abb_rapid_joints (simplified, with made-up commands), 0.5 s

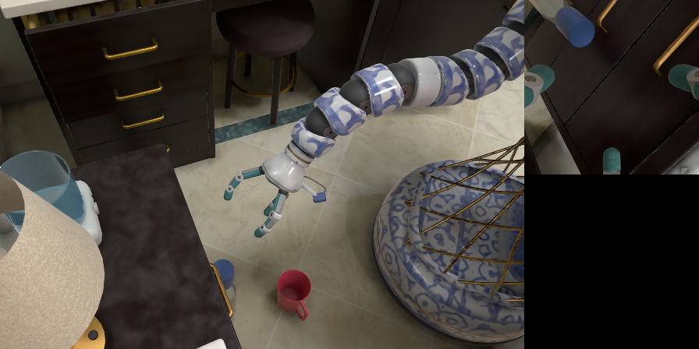R joints -31 6 -13 20 -8 -20 -25, 595 398 537, 35 57 -74, 39 63 67, 106, tips 0 -61 146, 53 31 147, -53 31 147. Torso joints 434. Camera 448 885 1410, 15 -55 -82, -93 -35 6
MoveAbsJ [-31.3,6.3,-13.0,19.6,-8.0,-19.8,-25.3], v10, fine, tool0;
g_MoveTo 105.8;
Set_thumb [0.0,-60.9,146.3];
Set_index [52.7,30.5,146.8];
Set_middle [-52.7,30.5,146.8];
Set_torso [434.3];

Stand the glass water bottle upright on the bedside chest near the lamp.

MoveAbsJ [-30.2,6.3,-13.5,19.0,-8.5,-19.2,-25.8], v150, fine, tool0;
g_MoveTo 106.2;
Set_thumb [0.0,-61.0,146.3];
Set_index [52.9,30.9,146.7];
Set_middle [-52.9,30.9,146.7];
Set_torso [386.1];
